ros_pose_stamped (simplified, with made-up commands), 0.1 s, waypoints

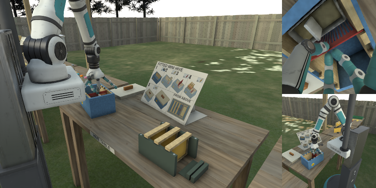R 299 303 129, 1 4 -100, -7 100 4, 10, tips 0 -13 147, 112 -36 129, 8 10 147, -8 10 147, -112 -37 130. Base. Camera 57 -781 529, 42 83 -37, 89 -46 -1
pose: {position: {x: 0.2989, y: 0.3030, z: 0.1293}, orientation: {x: -0.035, y: 0.999, z: 0.018, w: 0.005}}
gripper: {position: 0.0096}
thumb: {thumb_x: 0.0000, thumb_y: -0.0129, thumb_z: 0.1465}
index: {index_x: 0.1120, index_y: -0.0362, index_z: 0.1293}
middle: {middle_x: 0.0077, middle_y: 0.0102, middle_z: 0.1468}
ring: {ring_x: -0.0079, ring_y: 0.0100, ring_z: 0.1466}
little: {little_x: -0.1121, little_y: -0.0365, little_z: 0.1298}
base: {forward: 0.0000, left: 0.0000, turn_left: 0.000}

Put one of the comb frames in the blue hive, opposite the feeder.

pose: {position: {x: 0.3007, y: 0.2962, z: 0.1554}, orientation: {x: -0.036, y: 0.999, z: 0.018, w: 0.004}}
gripper: {position: 0.0176}
thumb: {thumb_x: 0.0000, thumb_y: -0.0179, thumb_z: 0.1465}
index: {index_x: 0.1125, index_y: -0.0363, index_z: 0.1288}
middle: {middle_x: 0.0107, middle_y: 0.0142, middle_z: 0.1468}
ring: {ring_x: -0.0109, ring_y: 0.0150, ring_z: 0.1466}
little: {little_x: -0.1121, little_y: -0.0367, little_z: 0.1298}
base: {forward: -0.0004, left: -0.0010, turn_left: 0.000}
